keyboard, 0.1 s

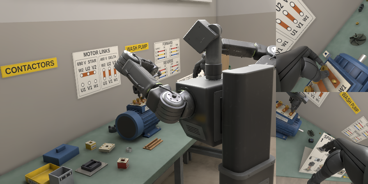R 327 297 1489, 0 100 0, -55 0 84, 81, tips 13 -10 103, 18 89 104, 3 90 105, -11 90 102, -24 88 86. L -6 401 1540, 0 100 -1, 68 -1 -73, 5, tips 14 -27 104, 13 -52 105, 5 -37 60, -8 -34 53, -17 -33 49. Base. Camera 599, -2 23 97, 100 7 0

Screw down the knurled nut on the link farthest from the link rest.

L> e12 x5 middle 0 0 -1 ring 0 0 -1 little 1 0 -2
